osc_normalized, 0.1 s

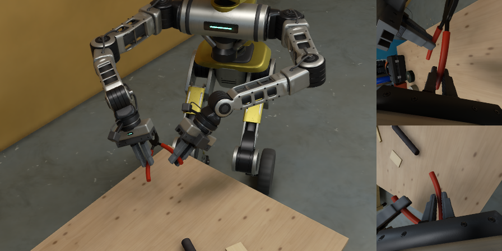R 611 -110 156, 15 39 -91, 12 -92 -37, 12. L 604 -25 172, 47 -53 -71, -46 54 -70, 13. Camera 1696 319 1174, -76 -21 -61, -25 97 -2

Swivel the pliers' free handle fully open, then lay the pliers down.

[0.000, 0.000, 0.000, 0.000, 0.000, 0.000, 1.00, -0.022, 0.013, 0.016, 0.021, -0.026, 0.075, 0.99]
